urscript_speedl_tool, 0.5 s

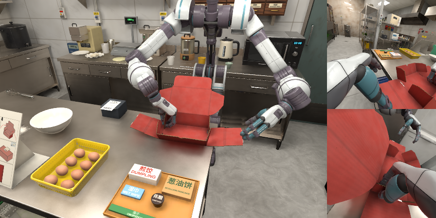R 2 637 981, -11 98 18, 92 17 -35, 0, tips 17 46 153, 30 62 153, 6 67 153. L 376 556 798, -66 71 26, 46 10 88, 109, tips 21 7 153, 30 -122 154, 6 -122 155. Base. Camera 1464, -1 49 87, 100 2 0

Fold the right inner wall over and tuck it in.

speedl(in_tool([0.000, 0.000, 0.000, 0.00, 0.00, 0.00]), a=5) # right
rq_move(254) # right
set_thumb([0.000, 0.000, 0.000]) # right
set_index([0.000, 0.000, 0.000]) # right
set_middle([0.000, 0.000, 0.000]) # right
speedl(in_tool([-0.020, 0.004, -0.006, 0.06, 0.05, -0.12]), a=5) # left
rq_move(22) # left
set_thumb([0.000, 0.000, 0.000]) # left
set_index([0.000, 0.000, 0.000]) # left
set_middle([0.000, 0.000, 0.000]) # left
set_base([0.000, 0.000, 0.000])
